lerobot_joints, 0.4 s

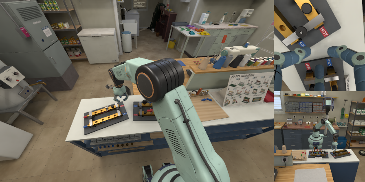R joints -28 38 79 -3 55 78, 512 278 140, 1 2 -100, 67 -74 -1, 34, tips 0 -25 146, 21 12 147, -21 12 147. Torso joints 284. Base. Head -6 47. Camera 51 202 715, 68 -7 -73, -11 -99 0
{"j1.pos": -27.9, "j2.pos": 38.0, "j3.pos": 79.2, "j4.pos": -3.5, "j5.pos": 55.4, "j6.pos": 77.5, "grip.pos": 24, "thumb_x.pos": 0.0, "thumb_y.pos": -25.1, "thumb_z.pos": 146.5, "index_x.pos": 21.3, "index_y.pos": 12.4, "index_z.pos": 146.6, "middle_x.pos": -21.3, "middle_y.pos": 12.4, "middle_z.pos": 146.5, "t1.pos": 284.5, "forward.pos": 0.0, "left.pos": 0.0, "turn_left.pos": 0.0, "pan.pos": -6.1, "tilt.pos": 47.0}

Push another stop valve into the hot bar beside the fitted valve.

{"j1.pos": -17.2, "j2.pos": 34.2, "j3.pos": 87.0, "j4.pos": -2.5, "j5.pos": 51.2, "j6.pos": 68.8, "grip.pos": 24, "thumb_x.pos": 0.0, "thumb_y.pos": -24.5, "thumb_z.pos": 146.6, "index_x.pos": 21.9, "index_y.pos": 12.4, "index_z.pos": 146.5, "middle_x.pos": -21.8, "middle_y.pos": 12.5, "middle_z.pos": 146.7, "t1.pos": 284.5, "forward.pos": -0.1, "left.pos": 0.2, "turn_left.pos": 0.0, "pan.pos": -6.2, "tilt.pos": 47.0}
